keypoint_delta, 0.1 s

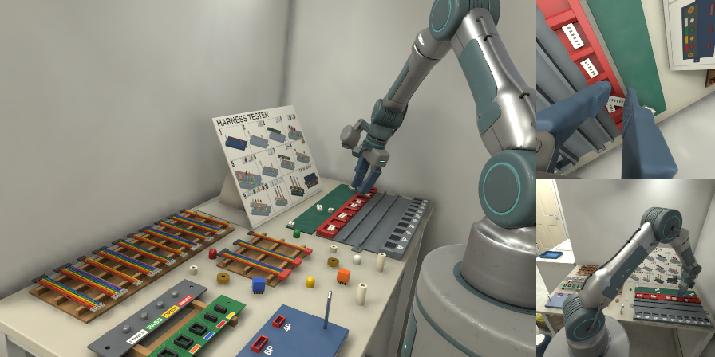R 319 414 1264, -16 96 22, -35 -26 90, 24. Base. Camera 466, 3 31 95, 100 -8 0

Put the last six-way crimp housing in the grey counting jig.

R515505490461491511498496505 B500500500
